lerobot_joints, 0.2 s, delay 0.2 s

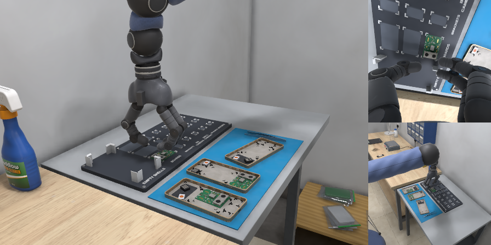R joints 108 11 -122 89 -62 18 -33, 817 18 51, -1 0 -100, -94 -34 1, 34, tips 0 -29 159, 15 27 160, -15 27 160. Torso joints 690. Base. Camera 231 508 407, 65 -67 -36, -73 -69 -4
{"j1.pos": 108.0, "j2.pos": 11.5, "j3.pos": -122.3, "j4.pos": 88.9, "j5.pos": -61.9, "j6.pos": 18.4, "j7.pos": -33.1, "grip.pos": 22, "thumb_x.pos": 0.0, "thumb_y.pos": -28.9, "thumb_z.pos": 159.2, "index_x.pos": 15.2, "index_y.pos": 27.1, "index_z.pos": 160.0, "middle_x.pos": -15.2, "middle_y.pos": 27.1, "middle_z.pos": 160.4, "t1.pos": 689.7, "forward.pos": 0.0, "left.pos": 0.0, "turn_left.pos": 0.0}

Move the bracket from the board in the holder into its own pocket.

{"j1.pos": 107.2, "j2.pos": 10.6, "j3.pos": -122.4, "j4.pos": 88.8, "j5.pos": -61.3, "j6.pos": 17.8, "j7.pos": -29.7, "grip.pos": 22, "thumb_x.pos": 0.0, "thumb_y.pos": -28.7, "thumb_z.pos": 158.6, "index_x.pos": 15.2, "index_y.pos": 27.8, "index_z.pos": 160.1, "middle_x.pos": -15.2, "middle_y.pos": 27.5, "middle_z.pos": 160.4, "t1.pos": 689.6, "forward.pos": 0.0, "left.pos": -0.1, "turn_left.pos": -0.1}
